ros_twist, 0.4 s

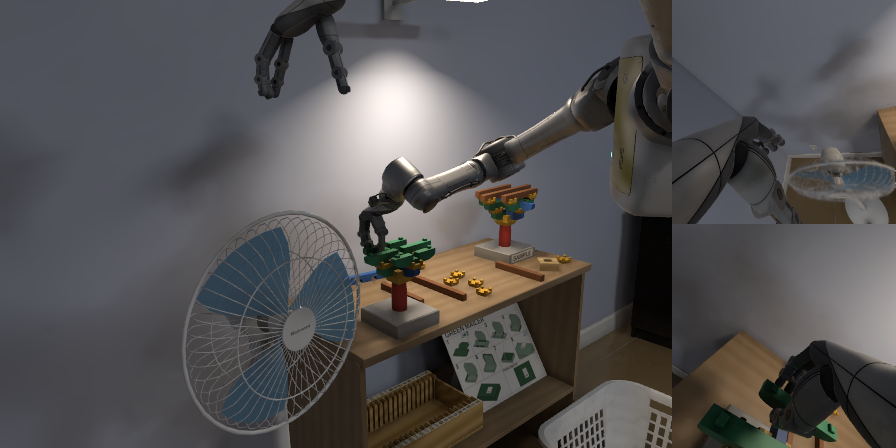R 656 -242 207, -2 -5 -100, 80 -60 1, 28, tips 15 28 134, 26 72 136, 7 72 136, -11 45 65. L 600 271 629, 0 0 -100, -100 0 0, 104, tips 9 10 133, 25 -112 135, 6 -113 135, -11 -113 131. Base. Camera 272 1029 629, 35 -90 -26, -94 -35 -5

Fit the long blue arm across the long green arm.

right_twist: {linear: {x: -0.004, y: -0.011, z: 0.057}, angular: {x: 0.00, y: 0.00, z: 0.00}}
right_gripper: {position: 0.026}
right_thumb: {thumb_x: 0.001, thumb_y: 0.004, thumb_z: 0.000}
right_index: {index_x: -0.003, index_y: 0.001, index_z: 0.000}
right_middle: {middle_x: 0.000, middle_y: -0.001, middle_z: -0.003}
right_ring: {ring_x: 0.000, ring_y: -0.003, ring_z: 0.013}
left_twist: {linear: {x: 0.000, y: 0.000, z: 0.000}, angular: {x: 0.00, y: 0.00, z: 0.00}}
left_gripper: {position: 0.104}
left_thumb: {thumb_x: 0.000, thumb_y: 0.000, thumb_z: 0.000}
left_index: {index_x: 0.000, index_y: 0.000, index_z: 0.000}
left_middle: {middle_x: 0.000, middle_y: 0.000, middle_z: 0.000}
left_ring: {ring_x: 0.000, ring_y: 0.000, ring_z: 0.000}
cmd_vel: {linear: {x: 0.000, y: 0.000}, angular: {z: 0.000}}
